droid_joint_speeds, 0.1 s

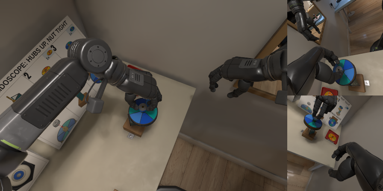R joints 71 74 -52 123 86 -71 14, 417 -267 242, 0 0 -100, 83 55 0, 33, tips 15 23 124, 23 71 126, 6 70 125, -10 40 66, -22 39 60. L joints 97 18 -87 75 124 -74 -59, 470 -31 228, 0 -1 -100, 39 92 -1, 22, tips 22 -28 124, 26 -64 125, 7 -67 125, -10 -43 56, -22 -42 51. Torso joints 277. Base. Camera 256 49 691, 46 -18 -87, -37 -93 -1

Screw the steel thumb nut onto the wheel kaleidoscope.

[-0.01, -0.01, -0.01, 0.00, -0.01, 0.00, 0.01, 0.66, 0.000, 0.000, 0.000, 0.000, 0.000, 0.000, 0.000, 0.000, 0.000, 0.000, 0.000, 0.000, 0.000, 0.000, 0.000, 0.24, 0.70, -0.15, 1.22, -0.15, 0.62, 1.00, 0.50, -0.017, 0.048, 0.002, -0.008, -0.056, 0.001, 0.007, -0.058, -0.002, 0.000, 0.000, 0.000, -0.011, -0.018, 0.002, 0.004, 0.000, 0.000, 0.00]
